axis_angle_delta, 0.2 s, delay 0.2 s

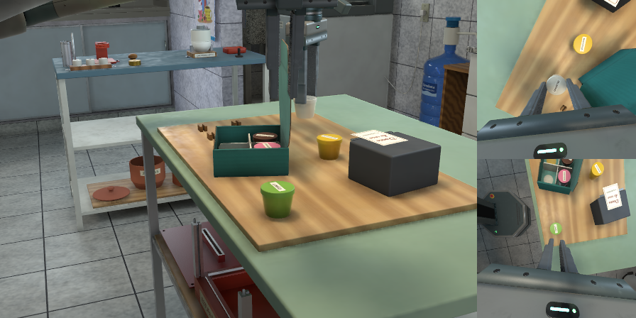R 615 -215 225, 3 19 -98, 99 -16 0, 16. L 789 198 120, 0 0 -100, -65 -76 0, 52. Base. Camera 403 -947 377, 18 93 -32, 98 -20 -2

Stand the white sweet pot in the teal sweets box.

right position: 0.0 0.1 0.1; rotation: -0.66 0.37 0.66 0.1
left position: -6.4 4.7 2.2; rotation: 0.01 0.00 1.00 7.5; gripper: 5.0
base: 0.0 0.0 0.0
